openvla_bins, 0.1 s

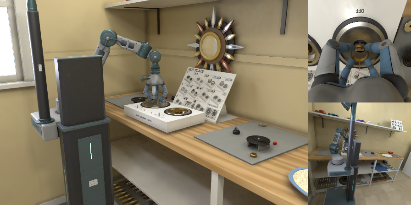R 10 -21 1707, 2 97 25, 15 -25 96, 47, tips 0 -32 155, 32 0 156, 0 34 156, -34 0 156. Base. Camera 505, -2 -97 -25

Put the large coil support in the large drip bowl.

127 129 127 128 128 128 51 128 128 128 128 128 128 128 128 128 128 128 128 128 128 128
